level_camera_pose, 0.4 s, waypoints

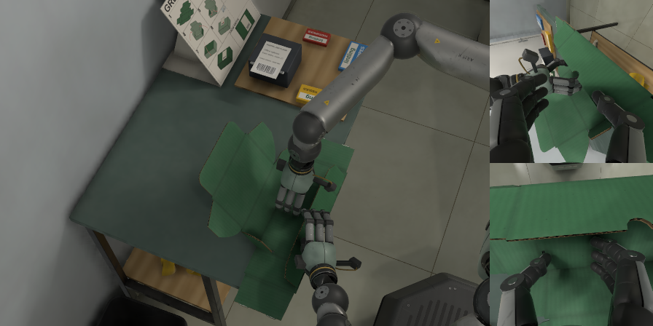R 51 1550 813, -8 100 -2, -40 -5 -91, 62, tips 0 -41 145, 23 37 147, 0 39 146, -23 39 147. L 79 1476 681, -13 41 90, -24 87 -43, 71, tips 0 43 145, 23 -45 147, 0 -46 147, -23 -45 147. Base. Camera 2371, -4 86 51, 100 5 0
R513888453492600498460495409062t500500500i500500500m500500500r500500500 L520869420487541590476587457071t500500500i500500500m500500500r500500500 B500500500

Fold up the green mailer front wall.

R513891454492600502460498409062t500501500i500507503 L523867418487538591476588459073t500502500i500499500
